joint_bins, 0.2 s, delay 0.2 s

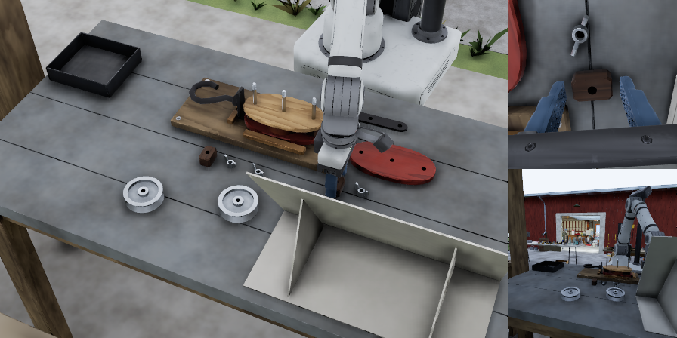R joints -23 27 106 0 47 -76, 530 204 849, 0 0 -100, 99 17 0, 54. Torso joints 387. Base. Camera 1413 615 1932, -56 -39 -73, -53 84 -4

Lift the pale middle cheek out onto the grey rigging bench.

129 117 121 127 147 128 255 128 128 128 128
